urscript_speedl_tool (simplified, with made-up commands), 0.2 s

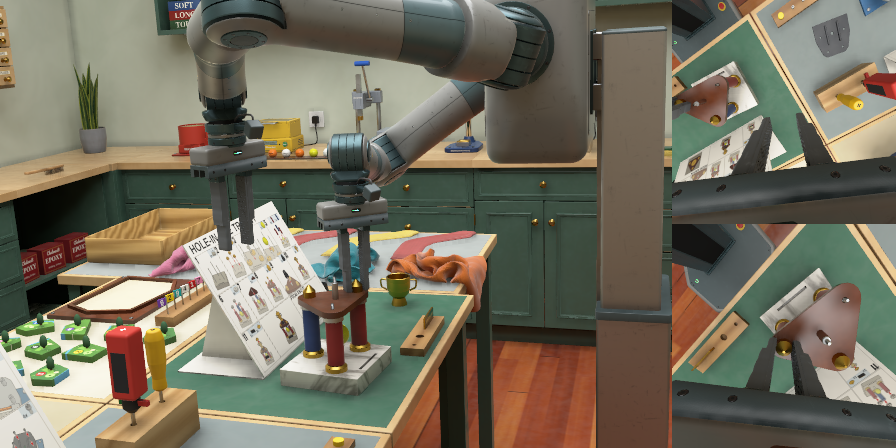R 11 474 1562, 0 100 1, -95 0 -30, 24. L -191 331 1391, 0 100 0, -67 0 -74, 39. Base. Camera 642, -1 22 98, 100 6 0

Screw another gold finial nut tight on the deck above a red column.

right: speedl(in_tool([0.000, 0.000, 0.002, 0.00, 0.04, -0.15]), a=5)
right: rq_move(188)
left: speedl(in_tool([0.000, 0.000, 0.000, 0.00, 0.00, 0.00]), a=5)
left: rq_move(178)
set_base([0.000, 0.000, 0.00])
